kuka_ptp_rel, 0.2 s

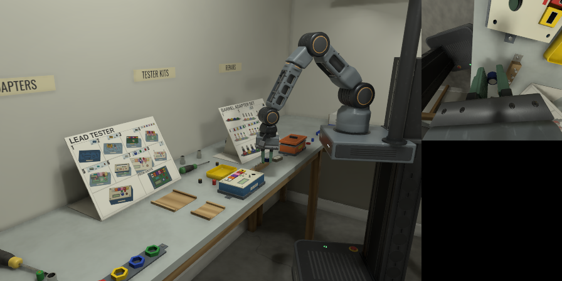R joints -24 41 112 0 27 118, 440 170 88, -1 -1 -100, 100 -6 -1, 20. Torso joints 584. Base. Camera 479 1469 540, 15 -95 -28, -99 -16 -1

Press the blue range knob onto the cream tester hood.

PTP_REL {A1 -3.40, A2 3.09, A3 -7.58, A4 -0.39, A5 4.14, A6 -4.02}
GRIP(0.0)
